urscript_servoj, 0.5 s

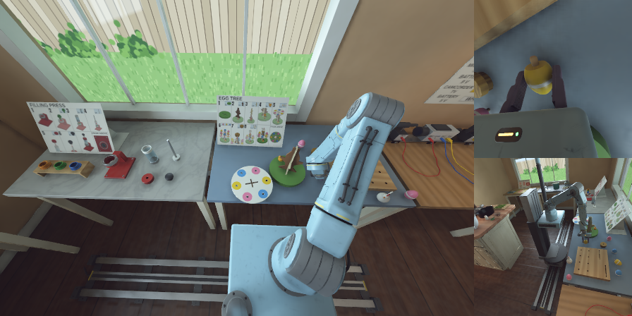R joints 28 56 7 120 -125 39 0, 466 -258 22, 10 -50 -86, -97 14 -19, 41. Torso joints 576. Base. Head 2 53. Camera 15 187 776, 61 2 -80, 4 -100 0
servoj([0.4918, 0.9698, 0.1199, 2.0967, -2.1767, 0.6727, -0.0058])
rq_move(111)
set_torso([0.576])
set_base([0.000, 0.000, 0.0000])
set_head([0.0355, 0.9201])

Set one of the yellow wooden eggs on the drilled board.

servoj([0.5286, 0.8753, -0.0107, 1.9980, -1.9768, 0.3400, -0.4391])
rq_move(146)
set_base([0.000, 0.000, -0.0001])
set_head([0.0343, 0.9199])
